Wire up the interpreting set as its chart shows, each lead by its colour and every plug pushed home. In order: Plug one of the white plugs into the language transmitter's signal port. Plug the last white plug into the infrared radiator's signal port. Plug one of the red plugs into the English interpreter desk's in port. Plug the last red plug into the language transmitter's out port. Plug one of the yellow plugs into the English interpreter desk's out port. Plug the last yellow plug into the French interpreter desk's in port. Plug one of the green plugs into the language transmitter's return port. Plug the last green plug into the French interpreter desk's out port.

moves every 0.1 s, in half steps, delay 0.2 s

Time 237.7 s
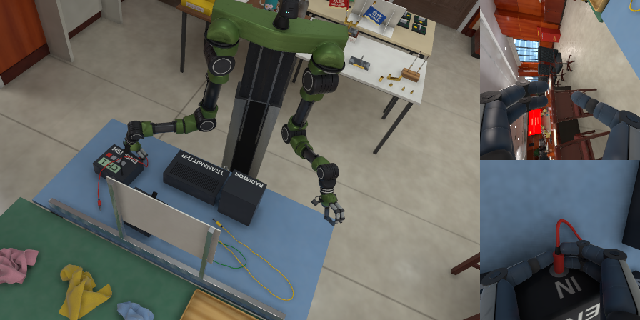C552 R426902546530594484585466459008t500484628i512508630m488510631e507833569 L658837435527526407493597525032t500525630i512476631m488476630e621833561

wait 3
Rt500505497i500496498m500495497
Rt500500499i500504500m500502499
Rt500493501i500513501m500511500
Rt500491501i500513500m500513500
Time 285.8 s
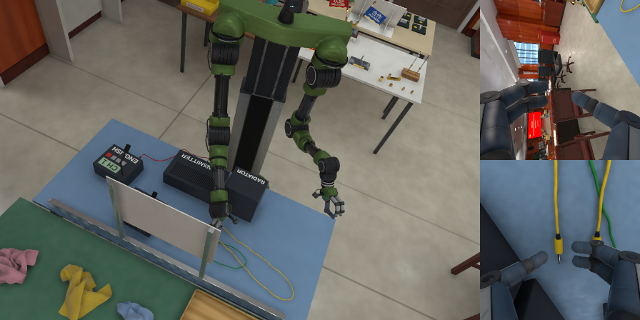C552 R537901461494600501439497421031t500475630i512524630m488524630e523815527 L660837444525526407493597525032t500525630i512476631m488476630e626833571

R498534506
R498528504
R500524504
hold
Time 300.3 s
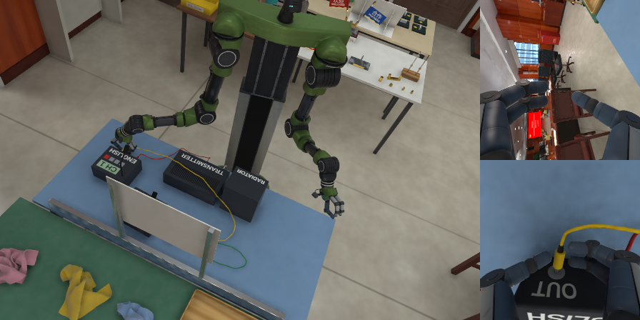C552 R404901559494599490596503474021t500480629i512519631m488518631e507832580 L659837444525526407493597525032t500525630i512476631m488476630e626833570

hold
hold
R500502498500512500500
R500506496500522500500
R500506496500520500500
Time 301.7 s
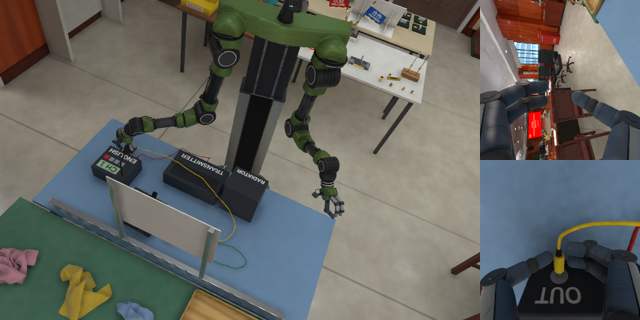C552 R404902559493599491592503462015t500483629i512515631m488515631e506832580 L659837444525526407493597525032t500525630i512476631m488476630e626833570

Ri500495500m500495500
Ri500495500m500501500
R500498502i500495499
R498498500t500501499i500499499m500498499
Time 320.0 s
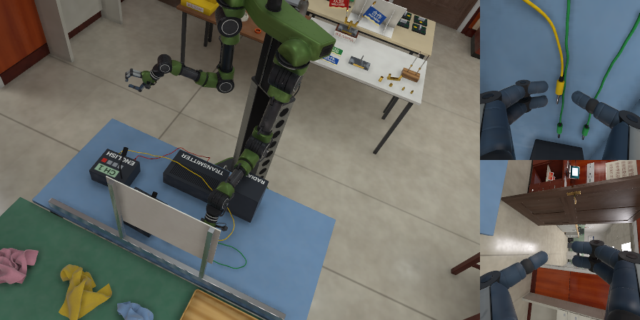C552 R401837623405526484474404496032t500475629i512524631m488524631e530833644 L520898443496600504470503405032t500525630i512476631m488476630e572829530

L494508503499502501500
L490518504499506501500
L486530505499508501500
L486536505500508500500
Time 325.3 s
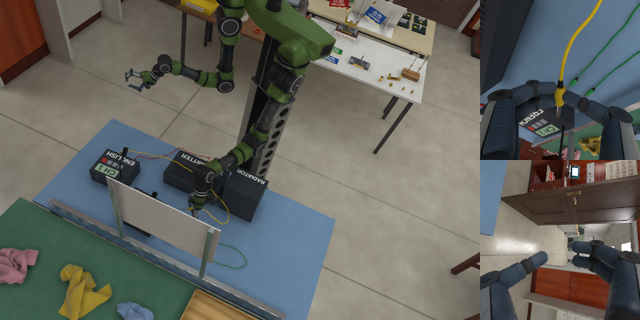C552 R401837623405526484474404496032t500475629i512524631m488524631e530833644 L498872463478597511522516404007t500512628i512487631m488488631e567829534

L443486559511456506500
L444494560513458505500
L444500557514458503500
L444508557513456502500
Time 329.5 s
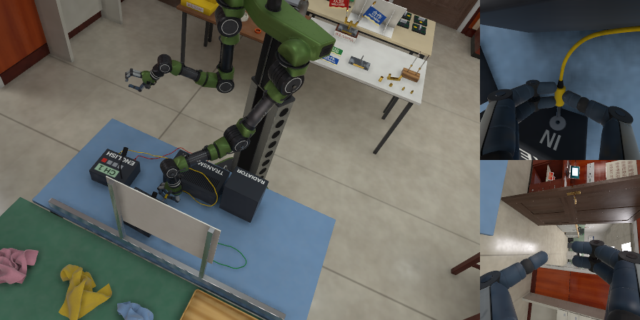C552 R401837623405526484474404496032t500475629i512524631m488524631e530833644 L467901492468594512582534454007t500512628i512487631m488488631e545821531

L491498481
L491498481
L491498478
L492498480
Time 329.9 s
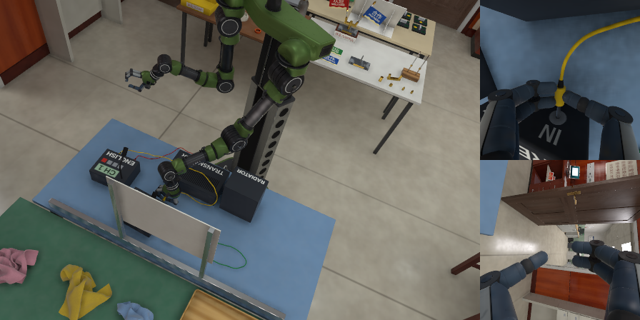C552 R401837623405526484474404496032t500475629i512524631m488524631e530833644 L465901488468594513582534454007t500512629i512488631m488488630e541818528

L495498483
hold
L498500491
hold
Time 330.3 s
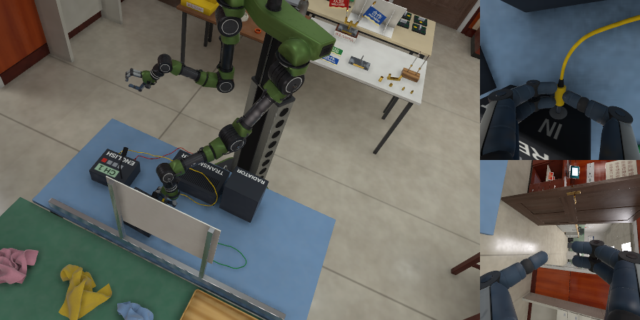C552 R401837624405526484474403496032t500475629i512524631m488524631e530833644 L464901486468594513582534454007t500512629i512488631m488488630e539816526

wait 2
Lt500493497i500507496m500508495
Lt500498499i500503499m500503499
Lt500501500i500499500m500499500
Lt500502500i500498500m500498500
Lt500503500i500497500m500496500
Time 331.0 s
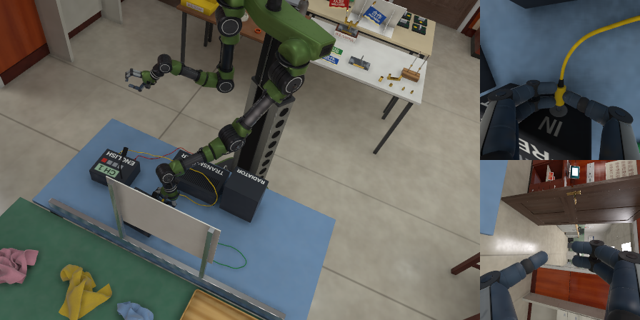C552 R401837623405526484474404496032t500475629i512524631m488524631e530833644 L464901486468594513582534454008t500513629i512487631m488488630e539816526

Lt500504500i500496500m500496500
Lt500506500i500495500m500495500
Lt500504500i500497500m500497500
hold
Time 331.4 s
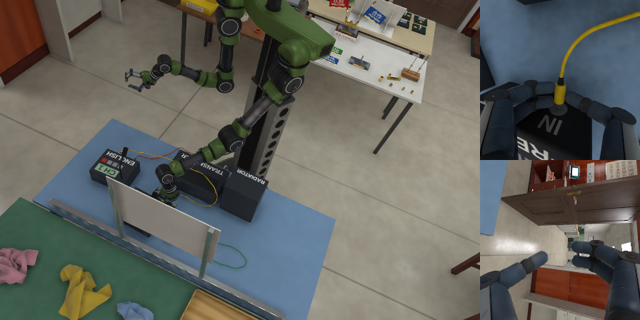C552 R401837623405526484474404496032t500475629i512524631m488524631e530833644 L464902485468594513582534454016t500517629i512484631m488484631e539816526

hold
hold
L504500510501498499500
L506502519
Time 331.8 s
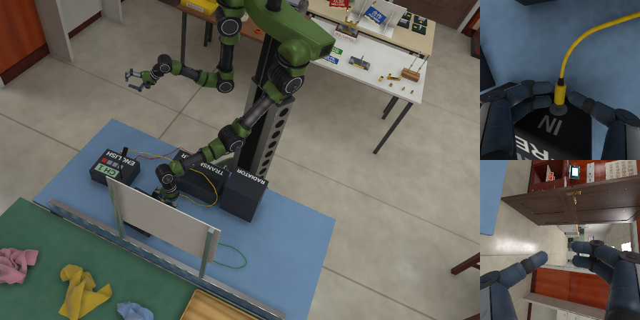C552 R401837623405526484474404496032t500475629i512524631m488524631e530833644 L464901485468594513582534454021t500520629i512481631m488481631e539816526

L508502520500498500500
hold
hold
hold
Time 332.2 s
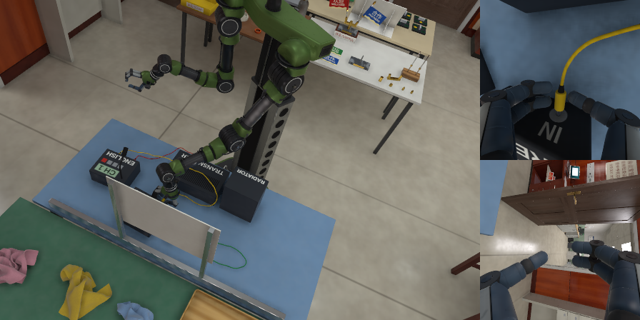C552 R401837623405526484474404496032t500475629i512524631m488524631e530833644 L465902488468594513583534455021t500520629i512481631m488481631e540818528

hold
Lt500495500i500505500m500505500
hold
Lt500495500i500505500m500505500
Lt500500501i500505500m500505500
Lt500501500i500505500m500502500
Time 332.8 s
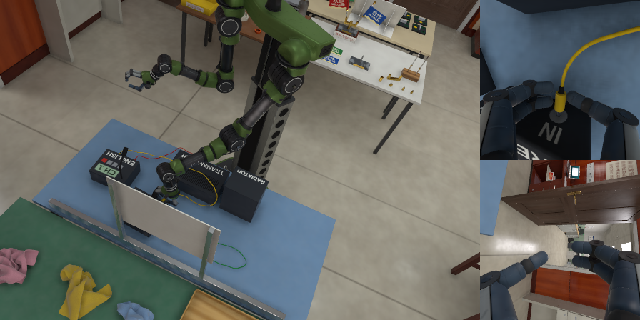C552 R401837623405526484474404496032t500475629i512524631m488524631e530833644 L465902488468594513583534455014t500516629i512485631m488485631e540818528

Li500505500m500500499
Li500505500
Li500506500
L500498497t500497499i500501499m500502500
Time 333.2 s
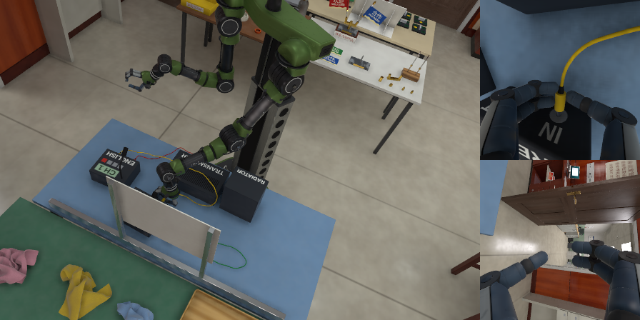C552 R401837623405526484474404496032t500475629i512524631m488524631e530833644 L465902488468594513583534455011t500517630i512491631m488486631e540818528

L496498490t500494497i500503497m500505499
L491498481t500491495i500505496m500507498
L487498474t500491495i500506496m500506497
L486498470
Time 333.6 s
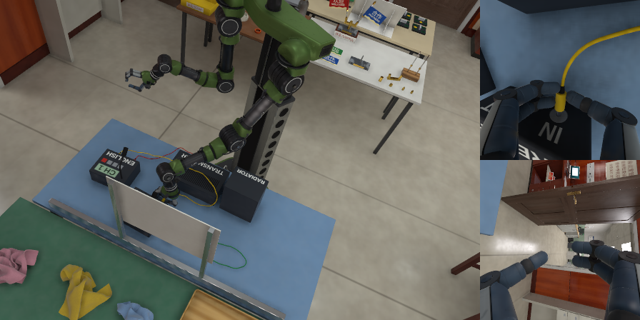C552 R401837623405526484474404496032t500475629i512524631m488524631e530833644 L464902487469594513583534455009t500515629i512491631m488488630e539817527

L486496467
L486496470
hold
hold
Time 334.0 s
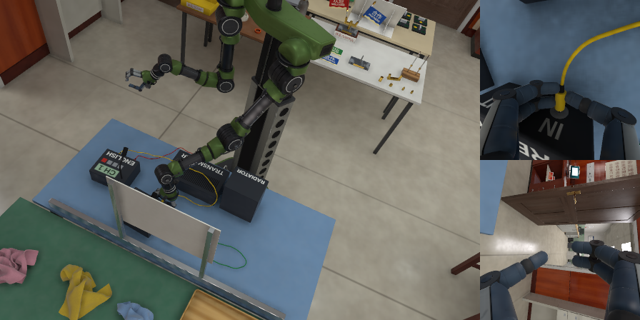C552 R401837624405526484474403496032t500475629i512524631m488524631e530833644 L463902484469594513583534455008t500514628i512491630m488488630e535813524

hold
L497498494
L499498499
L500498503
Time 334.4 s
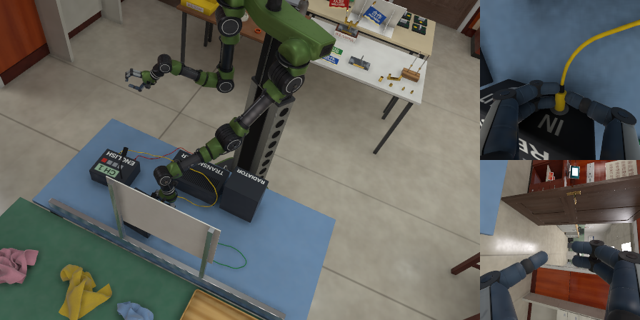C552 R401837623405526484474403496032t500475629i512524631m488524631e530833644 L462902483469594513583534455008t500514628i512491630m488488630e535813523

L503498506
L504498507
L504498507
hold
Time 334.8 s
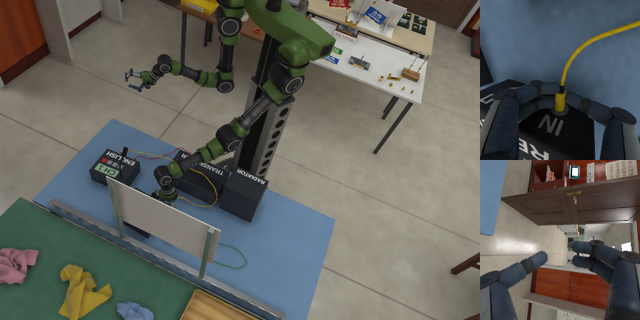C552 R401837623405526484474404496032t500475629i512524631m488524631e530833644 L462902483468594513583534455008t500514628i512492630m488488630e536814524

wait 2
Lt500497498i500501498m500502498
Lt500505500i500492500m500494500
Lt500510501i500487500m500489500
Lt500510502i500486501m500489501
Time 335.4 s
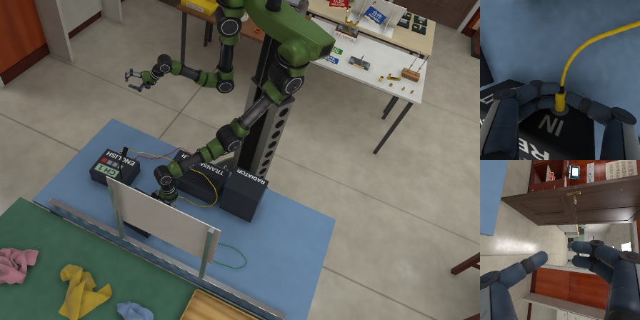C552 R401837623405526484474404496032t500475629i512524631m488524631e530833644 L462902483468594513583534455009t500515628i512491630m488487630e537814524

hold
hold
Lm500499500
hold
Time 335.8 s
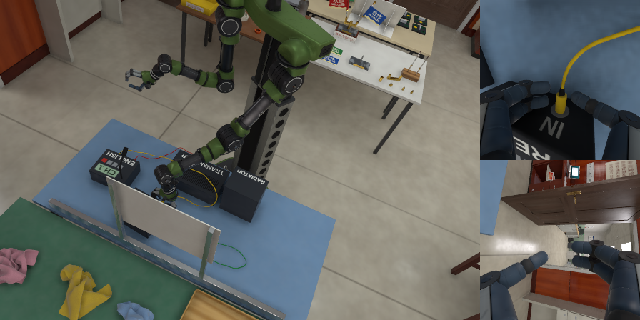C552 R401837623405526484474404496032t500475629i512524631m488524631e530833644 L463902484468594513583534455031t500525630i512477631m488477631e537814525

hold
hold
L504486504
L505470509
L509452513
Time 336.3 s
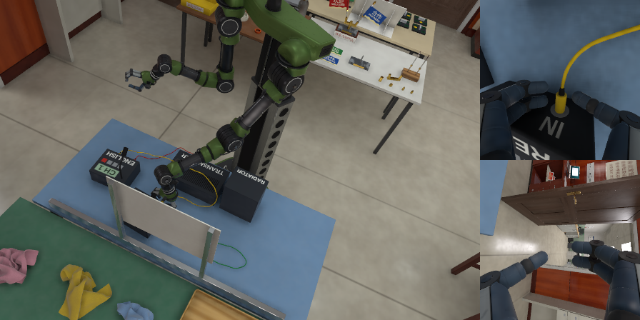C552 R401837623405526484474404496032t500475629i512524631m488524631e530833644 L463902484468594513583534455032t500525630i512476631m488476631e537815525

L512438516500504500500
L521434511497512500500
L525436501494524500500
L532448487492534500500
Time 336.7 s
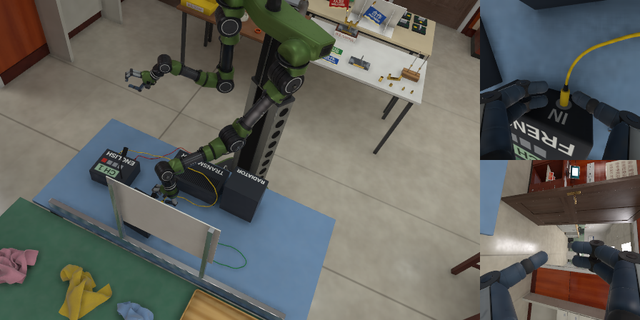C552 R401837623405526484474404496032t500475629i512524631m488524631e530833644 L464894486469594513582534454032t500525630i512476631m488476631e542819528

L532460476490540498500
L534472466490542498500
L536478459489544497500
L536484453489544497500
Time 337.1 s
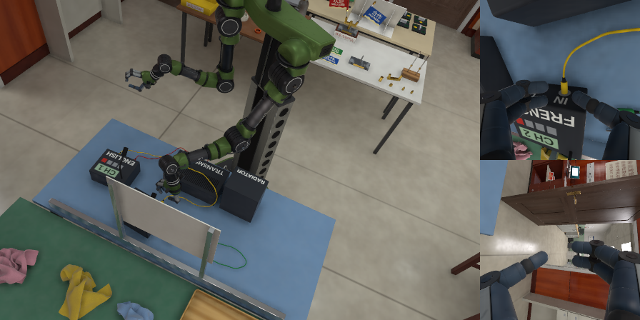C552 R401837623405526484474404496032t500475629i512524631m488524631e530833644 L469885484472595514571531437032t500525630i512476631m488476631e548822530

L536488450489544497500
L535494449490542498500
L532496446490542498500
L532500446489542497500
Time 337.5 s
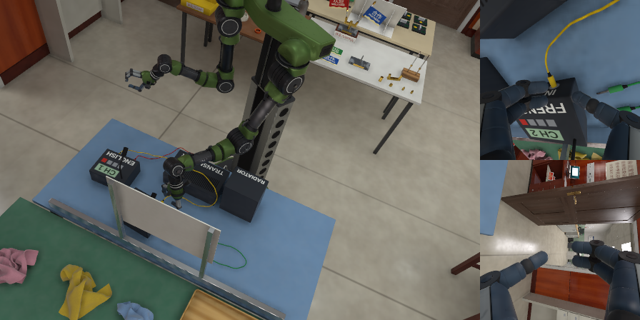C552 R401837623405526484474404496032t500475629i512524631m488524631e530833644 L475882475478596515552525418032t500525630i512476631m488476631e551823529

L530502445489544497500
L529506446489544497500
L529508446489544497500
L528514447487542495500
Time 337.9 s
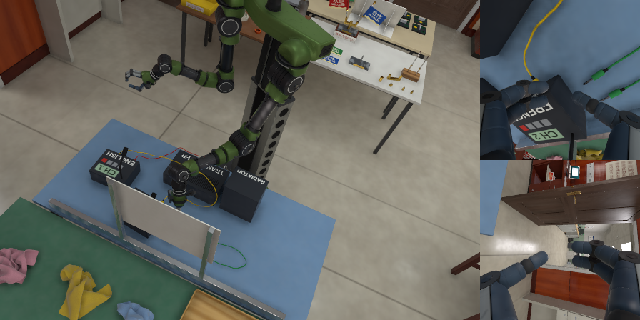C552 R401837623405526484474404496032t500475629i512524631m488524631e530833644 L480883466483598515529519406032t500525630i512476631m488476631e553823527

L526518449486542497500
L523526451485542495500
L519532455485540495500
L514544465486536494500
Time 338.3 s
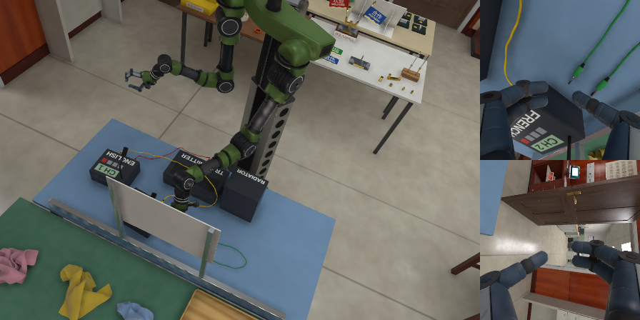C552 R401837623405526484474404496032t500475629i512524631m488524631e530833644 L485885456489599511504512401032t500525630i512476631m488476631e555823524

L511552474487530495500
L508550485492518497500
L505538493496510498500
L503522500
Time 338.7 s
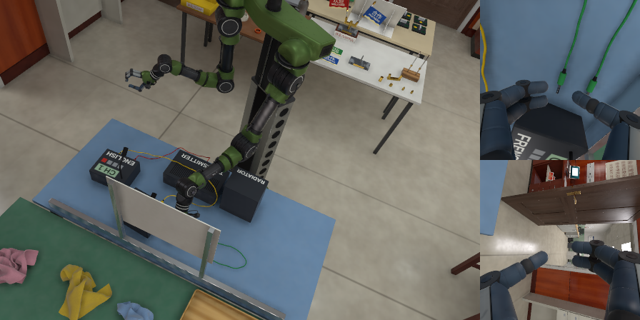C552 R401837623405526484474404496032t500475629i512524631m488524631e530833644 L487894450495600505483504402032t500525630i512476631m488476631e555823523

hold
hold
hold
hold
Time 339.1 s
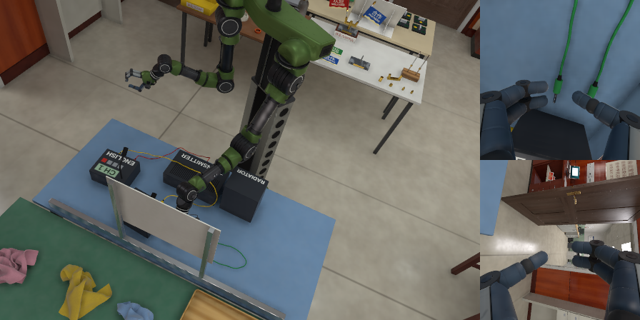C552 R401837623405526484474404496032t500475629i512524631m488524631e530833644 L488898449496600505480504402032t500525630i512476631m488476631e555823522

L497508503499504501500
L493518504499510501500
L488530508499516501500
L487536509499516501500
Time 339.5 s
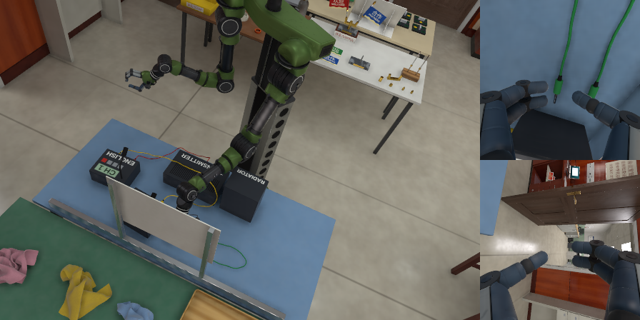C552 R401837623405526484474404496032t500475629i512524631m488524631e530833644 L487899449496600504478503403032t500525630i512476631m488476631e554822522

L491538508499512501500
L496536504
L500532503
L500528503
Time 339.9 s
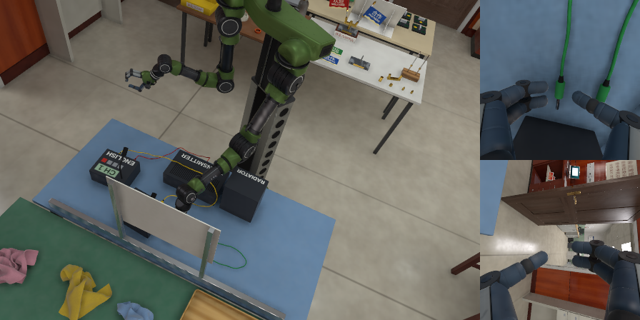C552 R401837623405526484474404496032t500475629i512524631m488524631e530833644 L485906450495600504470502405032t500525630i512476631m488476631e553821521

L503518503
hold
Lt500501501
L503506503501500499500
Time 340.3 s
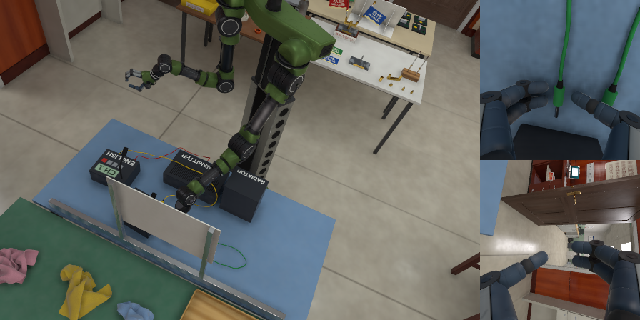C552 R401837623405526484474403496032t500475629i512524631m488524631e530833644 L485909450495600503470501405031t500524629i512476631m488476631e552820520

hold
hold
Lt500497501i500504500m500504500
Lt500496501i500505500m500505500
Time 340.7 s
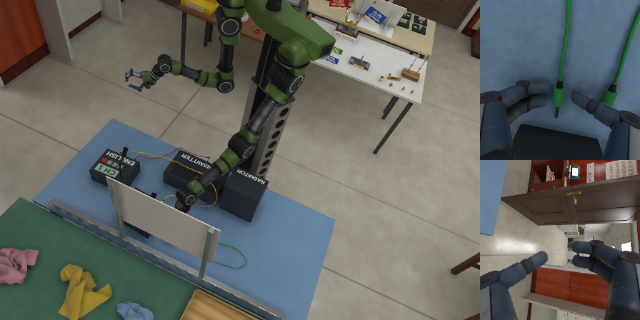C552 R401837623405526484474404496032t500475629i512524631m488524631e530833644 L485909450495600503470501405031t500524629i512476631m488476631e551820520

Li500505500m500505500
Lt500496501i500505500m500505500
Lt500496501i500505500m500505500
Lt500496501i500505500m500505500
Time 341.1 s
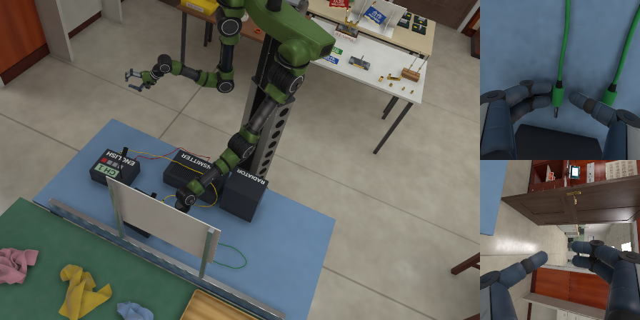C552 R401837623405526484474404496032t500475629i512524631m488524631e530833644 L485909450495600503470501405021t500520628i512481631m488482631e551820520

Lt500496501i500505500m500505500
Lt500496501i500505500m500505500
L504502504t500501501i500501500m500501500
L504494504t500500499i500501499m500501499
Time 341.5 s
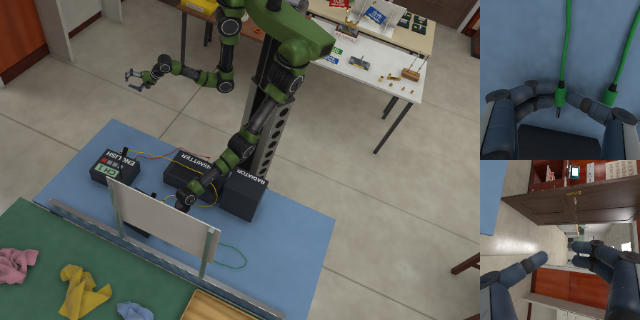C552 R401837623405526484474403496032t500475629i512524631m488524631e530833644 L485909450495600503470501405011t500515629i512486631m488487631e551820520

L504486504t500497498i500503498m500503498
L504474502
L503464500
L504464502
L501468501
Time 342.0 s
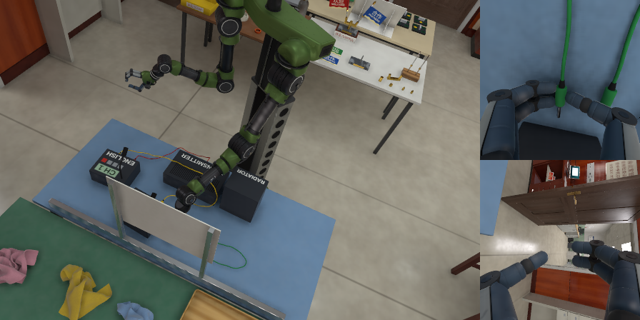C552 R401837623405526484474404496032t500475629i512524631m488524631e530833644 L485906450496600504470502405011t500515628i512487631m488487630e553822521

hold
hold
hold
L501484501t500495498i500504498m500504498
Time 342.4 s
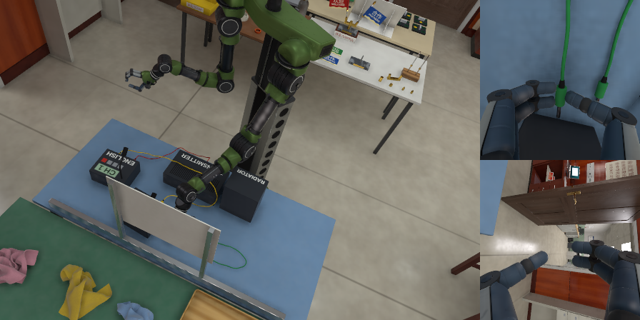C552 R401837623405526484474404496032t500475629i512524631m488524631e530833644 L485902451495600504470502405011t500515628i512487631m488487630e554822522

L500466503501498501500t500492496i500506497m500506497
L500440508504496504500t500490494i500508496m500508496
L499420517510492507500
L500400530517490512500i500509496m500509496
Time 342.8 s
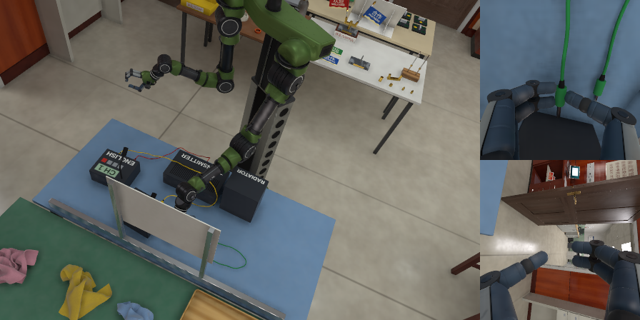C552 R401837623405526484474404496032t500475629i512524631m488524631e530833644 L485899451495600504471502404010t500514628i512487630m488487630e555823523

L497388541522488518500t500491495
L498382551525488521500
L499380558526488522500m500508496
L500382562527490521500
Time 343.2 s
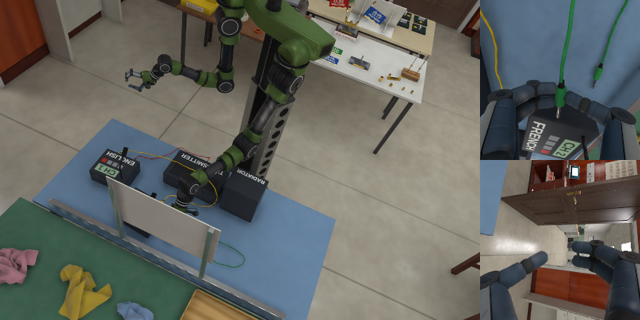C552 R401837623405526484474404496032t500475629i512524631m488524631e530833644 L484881456486598513476509403009t500514628i512488630m488488630e559825526

L503382565527492521500
L503386568527494524500
L504386572527494524500
L504390575529496522500
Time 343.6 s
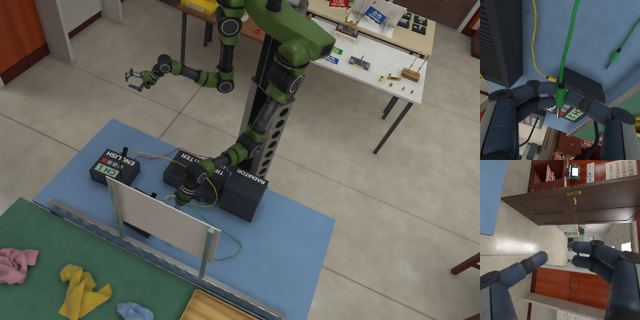C552 R401837623405526484474403496032t500475629i512524631m488524631e530833644 L484861467472593526480521404009t500514628i512488631m488488630e563827529

L504392578529496522500
L504396581530498521500
L505398585530498521500
L505402588530498521500
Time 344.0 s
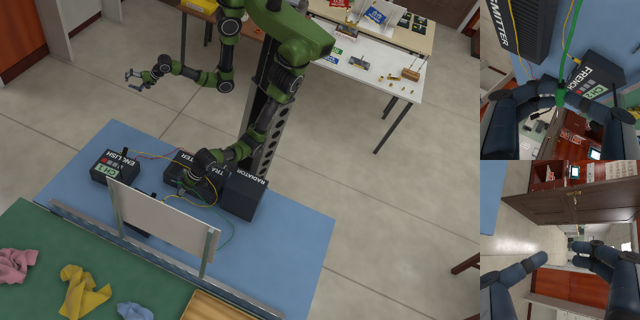C552 R401837623405526484474403496032t500475629i512524631m488524631e530833644 L484841480459582539480533408009t500514628i512488631m488488630e565828531

L506404592532498520500
L505408596532498520500
L503408598533500518500
L503414601533500518500
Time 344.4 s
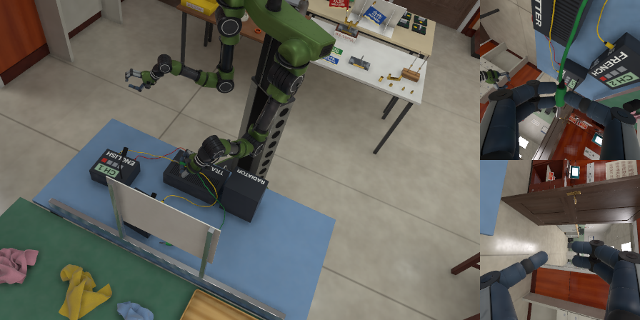C552 R401837623405526484474404496032t500475629i512524631m488524631e530833644 L485824496449569551476546414009t500514628i512488631m488488630e566829532

L503416603535502517500
L503422606536502516500
L501426610536502513500
L501434613539502510500
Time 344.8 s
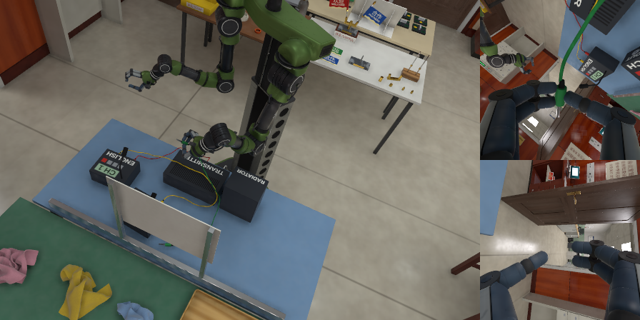C552 R401837623405526484474404496032t500475629i512524631m488524631e530833644 L485809514442552563471559424009t500514628i512488631m488488630e567830535

L500440617542504507500
L500448620545506502500
L499454623547508498500
L502466626547510492500
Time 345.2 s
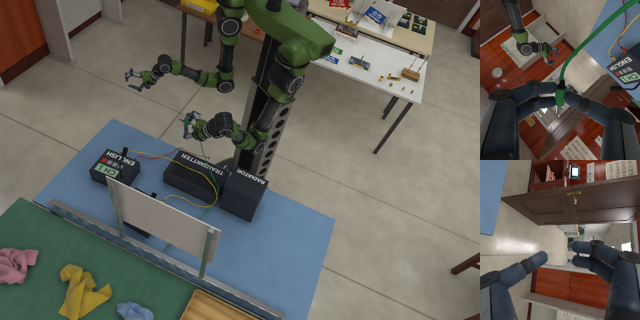C552 R401837623405526484474404496032t500475629i512524631m488524631e530833644 L485797534440533573466573440008t500514628i512488631m488488630e569831539

L505476629547510486500
L511492629546508476500
L515508625544508471500
L518530611534504466500
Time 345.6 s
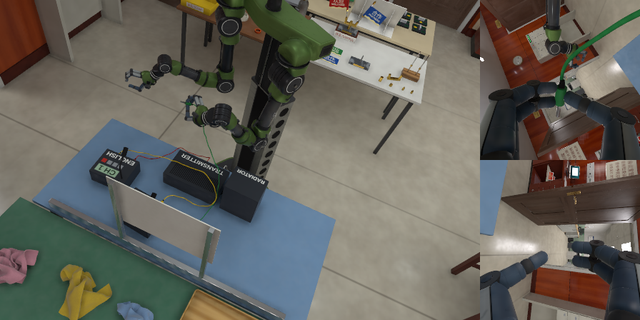C552 R401837623405526484474404496032t500475629i512524631m488524631e530833644 L485791556445514583469588464008t500513628i512488631m488488630e572832545

L522550591523502465500
L529574566508496465500
L532594544497492465500
L537610523487488466500
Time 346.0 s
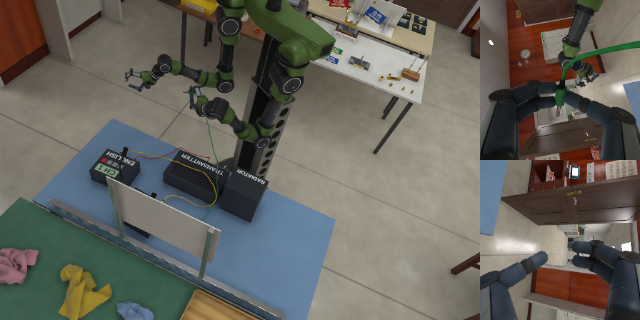C552 R401837623405526484474404496032t500475629i512524631m488524631e530833644 L488796575449508586487598483008t500513628i512488630m488488630e580833551

L539620507479484468500
L541622492473484468500
L543620485469484469500
L543620476467484468500
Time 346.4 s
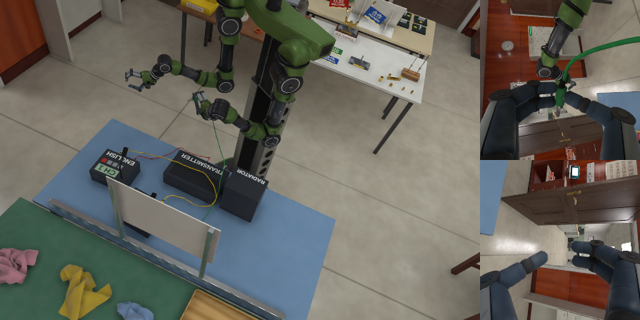C552 R401837623405526484474404496032t500475629i512524631m488524631e530833644 L494816579446525580508597475008t500513628i512488630m488488630e594833554

L542618472466484469500
L539618469466484469500
L538618468464482467500
L534620469464480467500
